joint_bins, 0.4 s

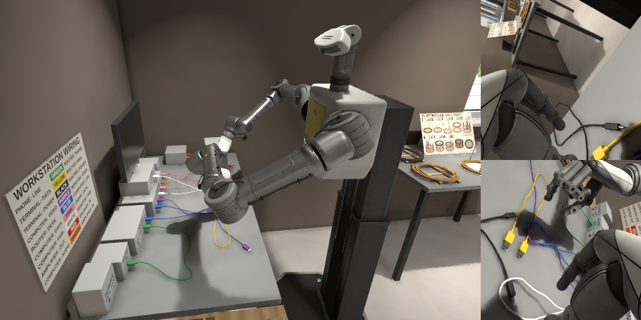R joints 15 88 -46 129 71 -24 -43, 495 -361 152, 42 -7 -91, 16 99 0, 19, tips 15 26 134, 16 76 135, 7 47 80, -11 44 71. L joints 59 17 -67 94 99 -67 -103, 463 -167 121, 10 -49 -87, 98 21 -1, 19, tips 15 -26 134, 17 -75 135, 7 -47 80, -11 -43 71. Torso joints 788. Base. Camera 403 925 776, -2 -91 -42, -100 2 1

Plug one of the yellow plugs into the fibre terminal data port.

128 128 128 128 127 128 129 47 128 128 128 128 128 128 128 128 128 128 128 128 123 97 125 81 128 125 84 46 128 128 128 128 128 128 128 128 128 128 128 128 128 128 128 128
